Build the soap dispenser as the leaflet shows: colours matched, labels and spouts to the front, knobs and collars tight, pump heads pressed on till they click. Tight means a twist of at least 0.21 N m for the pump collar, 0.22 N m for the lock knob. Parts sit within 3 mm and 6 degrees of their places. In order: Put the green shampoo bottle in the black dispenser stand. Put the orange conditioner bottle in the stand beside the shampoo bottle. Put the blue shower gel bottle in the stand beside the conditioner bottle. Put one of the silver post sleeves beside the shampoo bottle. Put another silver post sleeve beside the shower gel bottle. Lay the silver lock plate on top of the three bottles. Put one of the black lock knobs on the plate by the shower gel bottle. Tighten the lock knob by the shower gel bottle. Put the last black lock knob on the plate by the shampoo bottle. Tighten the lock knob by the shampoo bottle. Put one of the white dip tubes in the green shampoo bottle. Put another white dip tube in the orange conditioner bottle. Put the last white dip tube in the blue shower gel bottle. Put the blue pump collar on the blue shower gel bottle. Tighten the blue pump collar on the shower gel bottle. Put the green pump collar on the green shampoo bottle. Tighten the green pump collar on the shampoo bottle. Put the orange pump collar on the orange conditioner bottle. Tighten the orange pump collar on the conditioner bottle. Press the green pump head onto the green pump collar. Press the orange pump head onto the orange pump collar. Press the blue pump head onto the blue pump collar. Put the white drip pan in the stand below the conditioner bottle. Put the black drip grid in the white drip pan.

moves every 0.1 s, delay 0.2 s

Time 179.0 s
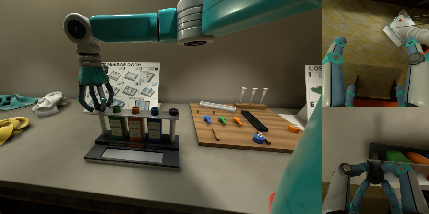C523 R450540347500600500569500428036t500475623i524500623m500525623r476500623e522482342 L399471221500600500570500572126t500573623i573500623m500427623r427500623e384450158 E454523

R501498499500488500500
hold
hold
R501498500500501500500t500505500i496500500m500497501r504500500
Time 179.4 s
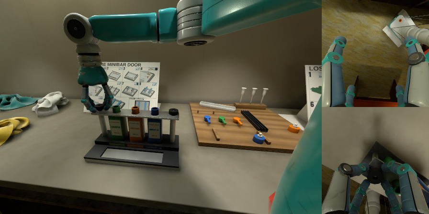C523 R450540347500600500596499471036t500475623i524500623m500525623r476500623e522482342 L399471221500600500570500572126t500573623i573500623m500427623r427500623e384450158 E454523

R501499500500502500500m500496500r505500500
R500499500500504500500t500506500i496500500m500496500r505500500
R500498499500509500500t500506500i495500500m500495500r505500500
R501498499500527500500t500500499i495500500m500495500r505500500
R501498499500546500500t500499499i499500500m500495500r505500500e502498501
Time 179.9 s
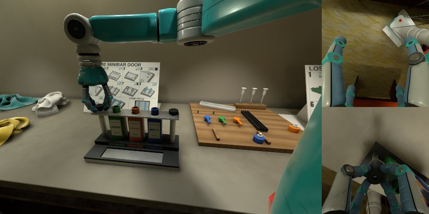C523 R450540347500600499595499468028t500480623i521500623m500522623r480500623e522482342 L399471221500600500570500572126t500573623i573500623m500427623r427500623e384450158 E454523

R501498499500555500500t500506498i495500498m500496498r505500498
R501498499500557500500t500512496i488500494m500489495r512500494
R501499500500558500500t500517493i480500490m500483491r519500489
R501498499500558500500t500516492i480500489m500482490r520500489
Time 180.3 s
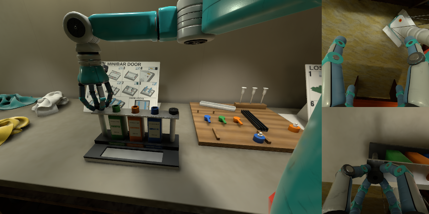C523 R450539347500600499561500421025t500480623i520500624m500519624r481500624e522481342 L399471221500600500570500572126t500573623i573500623m500427623r427500623e384450158 E454523

R501498499500557499500m500482490
R501498499500557499500
R501498499500557500500i481499490e500499500
R501498499500557500500
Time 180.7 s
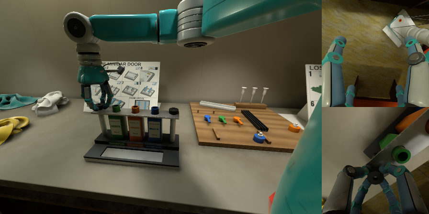C523 R450539347500600500479500402022t500482623i518500623m500518623r482500623e522483342 L399471221500600500570500572126t500573623i573500623m500427623r427500623e384450158 E454523

R501498499500557500500
R501498499500558500500
R501498499500558500500
R501498499500557500500
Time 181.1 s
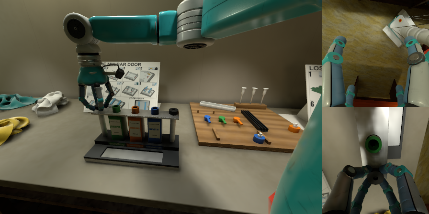C523 R450540347500600500418500443022t500482623i518500623m500518623r482500623e522484342 L399471221500600500570500572126t500573623i573500623m500427623r427500623e384450158 E454523

R501498499500557500500
R501498499500557500500e501501500
R501498499500557500500
R501498499500558500500
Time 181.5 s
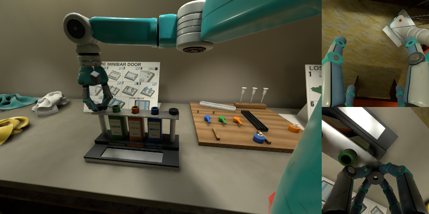C523 R450540347500600500406500535022t500482623i518500623m500518623r482500623e522486341 L399471221500600500570500572126t500573623i573500623m500427623r427500623e384450158 E454523

R501498499500558501500
R501498499500557501500
R501498499500557500500e499503499
R501498499500557500500
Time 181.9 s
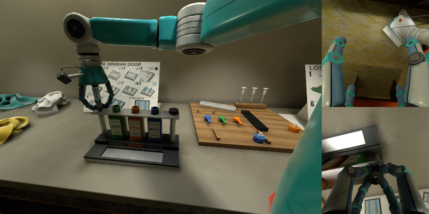C523 R450540347501600500457500590022t500482623i518500623m500518623r482500623e522487341 L399471221500600500570500572126t500573623i573500623m500427623r427500623e384450158 E454523

R501498499500557500500
R501498499500558500500i481499490r520499489
R501498499500558500500e500501500
R501498499500553500500i481499490r520499489
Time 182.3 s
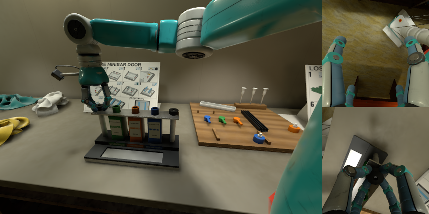C523 R450540347500600500549500587022t500482623i519500623m500518623r483500623e522489340 L399471221500600500570500572126t500573623i573500623m500427623r427500623e384450158 E454523

R501498500500533500500t500514493i481499490r519499489
R501498500500512500500i481499490r519499489
Ri481499490r520499489
Ri481499490r520499489
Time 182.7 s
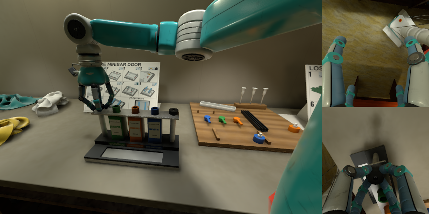C523 R450540347500600499594500534022t500482623i518500623m500518622r483500623e522490340 L399471221500600500570500572126t500573623i573500623m500427623r427500623e384450158 E454523

Ri481499490r520499489
Ri481498490r520498489
Rt500508497i490499496m500491496r510499495
R501498499500499500500t500499500i499500500m500499500r501500500
R501498499500497500500t500499500i501500500m500501500r499500500
R501498499500495500500t500498500i502500500m500503500r498500500
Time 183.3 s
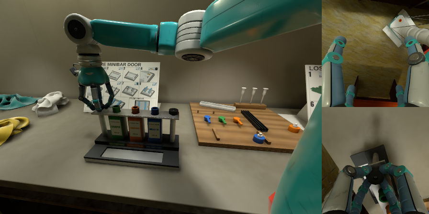C523 R450540347500600499595500532023t500482624i519500623m500518623r482500623e522491340 L399471221500600500570500572126t500573623i573500623m500427623r427500623e384450158 E454523

R501498499500483500500t500497499i503500499m500504499r497500499
R501498499501462500500t500495500i505500500m500505500r495500500
R500498500501448500500t500496499m500503500
R500498500500444500500t500498500i502500500m500502501
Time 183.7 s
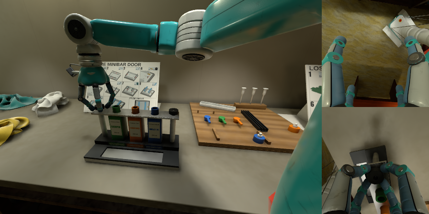C523 R450540347500600499586500551030t500478623i522500623m500522622r480500623e522490340 L399471221500600500570500572126t500573623i573500623m500427623r427500623e384450158 E454523

R500498499500443500500
R501498499500443500500r499500500
R501498499500443500500e501493502
R501498500500443500500
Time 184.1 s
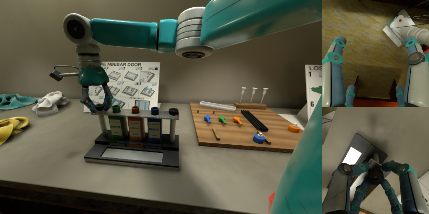C523 R450540347500600500519500598036t500475623i525500623m500524623r476500623e522489341 L399471221500600500570500572126t500573623i573500623m500427623r427500623e384450158 E454523

R500497500500443500500
R500498499500443500500
R501498499500443500500
R501498499500442500500
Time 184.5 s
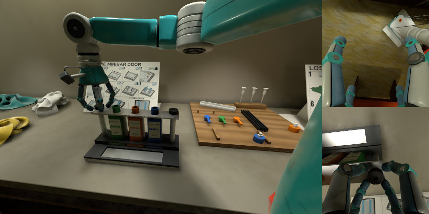C523 R450540347500600500438500579036t500475623i524500623m500525623r476500623e522486341 L399471221500600500570500572126t500573623i573500623m500427623r427500623e384450158 E454523

R501498500500442500500e500494501
R500498500500443500500
R500498500500443500500
R501498499500443500500
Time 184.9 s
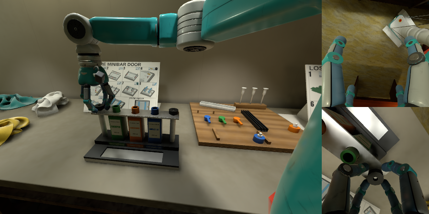C523 R450540347500600500400500503036t500475623i524500623m500525623r475500623e522485341 L399471221500600500570500572126t500573623i573500623m500427623r427500623e384450158 E454523

R501498499500443500500
R501498499500443500500
R500498499500443500500e500496500
R500498499500443500500
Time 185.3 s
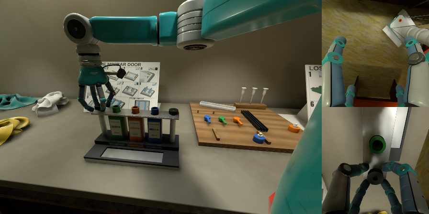C523 R450540347500600500432500427036t500475623i524500623m500525623r475500623e522484342 L399471221500600500570500572126t500573623i573500623m500427623r427500623e384450158 E454523

R501498500500443500500
R501498499500442500500
R501498500500443501500e500494502
R500498499500443501500
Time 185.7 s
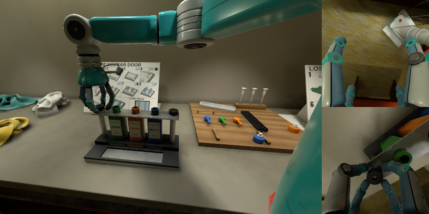C523 R450540347500600500512500401036t500475623i524500623m500525623r475500623e522483342 L399471221500600500570500572126t500573623i573500623m500427623r427500623e384450158 E454523

R501497499500443500500
R501497499500443500500
R500498500500455500500
R500498500500478500500
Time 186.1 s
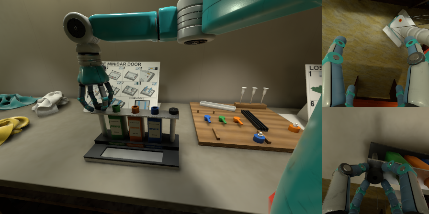C523 R450539347500600500577500436036t500475623i524500623m500525623r475500623e522481342 L399471221500600500570500572126t500573623i573500623m500427623r427500623e384450158 E454523

R501498499
hold
hold
hold
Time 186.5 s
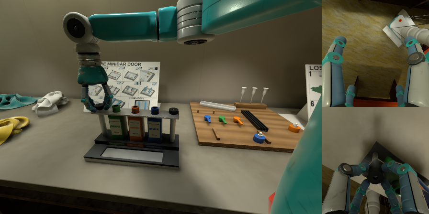C523 R450539347500600500596499471036t500475623i524500623m500525623r475500623e522481342 L399471221500600500570500572126t500573623i573500623m500427623r427500623e384450158 E454523

R500498500500501500500t500505500i496500500m500495500r504500500
R500498500500502500500r505500500
R501498499500504500500t500505500i496500500m500494500r505500500
R501498499500509500500t500505500i495500500m500494500r505500500
R501498500500527500500t500502500m500494500r505500500
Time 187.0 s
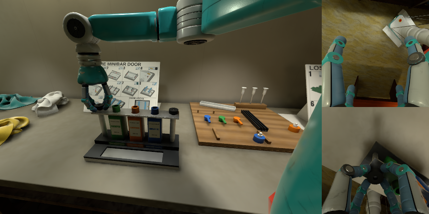C523 R450540347500600500595499470029t500479623i522500623m500522623r478500623e522481342 L399471221500600500570500572126t500573623i573500623m500427623r427500623e384450158 E454523

R501499499500546500500t500500499i500500501m500499500r506500500
R501499499501555500500t500505498i495500498m500493497r506500498e501500500
R501499500501557500500t500511495i487500494m500486493r513500493
R501499500500557500500t500516493i480500489m500480489r519500489
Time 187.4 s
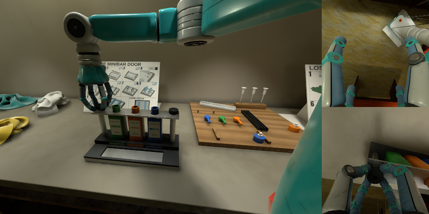C523 R450539347500600499569500428026t500480624i520500624m500519624r482500624e522482342 L399471221500600500570500572126t500573623i573500623m500427623r427500623e384450158 E454523

R501498500500557500500t500511495i486500493m500485492r514500492
R501498500500558500500t500512494i485500492m500484491r515500492e500500500
R502498499500558500500t500514494i483500492m500482491r517500491
R502498499500557500500t500515493i481500490m500480489r519500490
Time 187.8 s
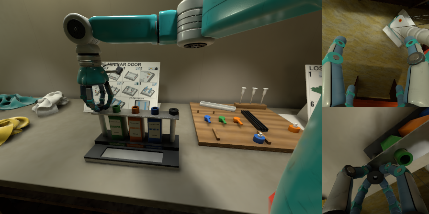C523 R450540347500600500490500400023t500481623i519500623m500517623r483500623e522483342 L399471221500600500570500572126t500573623i573500623m500427623r427500623e384450158 E454523

R502498499499557500500
R502498499499557500500
R502498499500557500500e499501500
R501498499500558499500
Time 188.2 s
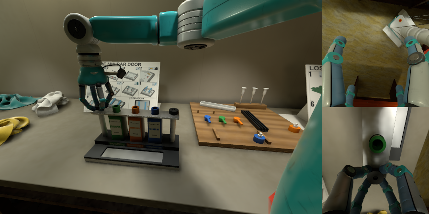C523 R450540347500600500418500443022t500482623i518500623m500518623r483500623e522484342 L399471221500600500570500572126t500573623i573500623m500427623r427500623e384450158 E454523

R501498499500558500500
R502498498500557500500
R501498498500557500500
R501498498500557500500e500503499
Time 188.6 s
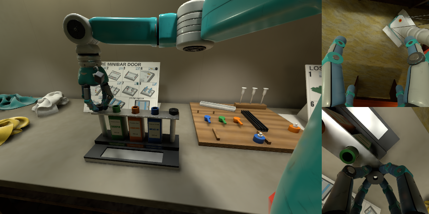C523 R450540347500600500403500526022t500482623i518500623m500518623r483500623e522485341 L399471221500600500570500572126t500573623i573500623m500427623r427500623e384450158 E454523

R501498498500557501500
R501498498500557501500
R501498498500557500500e500502500
R501498499500557500500
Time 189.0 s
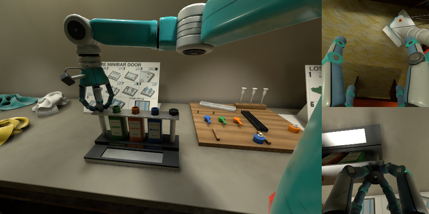C523 R450540347500600500456500590022t500482623i519500623m500518623r483500623e522487341 L399471221500600500570500572126t500573623i573500623m500427623r427500623e384450158 E454523

R501498499500557500500
R501498499500558500500
R501498499500558500500
R501498499500557500500
